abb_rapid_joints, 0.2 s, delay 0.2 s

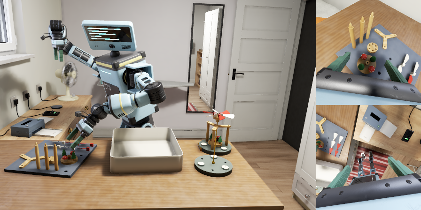R joints 138 28 -78 89 -61 115 -109, 412 -132 490, 0 0 -100, 0 -100 0, 110. L joints 101 80 -106 117 39 -36 -123, 514 398 123, 71 -9 -70, -13 -99 0, 102. Torso joints 473. Base. Camera 864 1630 666, -56 -78 -27, -82 58 3
T_ROB_R: MoveAbsJ [138.1,27.8,-77.6,89.4,-60.5,114.9,-108.8], vmax, fine, tool0;
T_ROB_R: g_MoveTo 110.0;
T_ROB_L: MoveAbsJ [101.5,79.9,-106.4,116.7,39.0,-36.2,-123.2], vmax, fine, tool0;
T_ROB_L: g_MoveTo 102.1;
Set_torso [473.0];
Set_base [0.0,0.0,0.0];

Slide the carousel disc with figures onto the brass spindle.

T_ROB_L: MoveAbsJ [98.4,76.4,-106.9,112.4,35.8,-31.0,-122.2], vmax, fine, tool0;
Set_base [-0.1,-0.1,0.0];
